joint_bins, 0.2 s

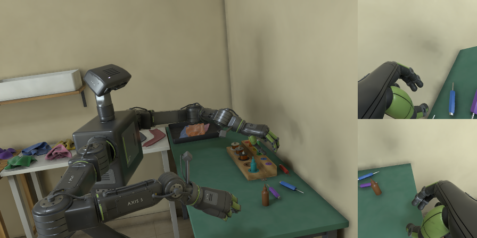R joints 89 86 -90 118 84 -37 60, 472 -284 122, 13 62 -77, 98 -20 0, 35, tips 15 22 124, 24 72 126, 6 71 125, -10 40 66, -22 39 60. L joints 84 27 -78 91 34 -60 48, 651 44 158, 45 0 -89, -83 37 -42, 31, tips 15 -24 124, 24 -70 125, 6 -70 126, -10 -40 66, -21 -39 60. Torso joints 275. Base. Camera 521 -1097 663, -18 94 -29, 98 15 -12

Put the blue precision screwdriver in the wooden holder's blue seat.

128 128 128 128 128 128 128 93 128 128 128 128 128 128 128 128 128 128 128 128 128 128 128 125 117 132 118 122 112 150 84 128 128 128 128 128 128 128 128 128 128 128 128 128 128 128 128 128 128 128
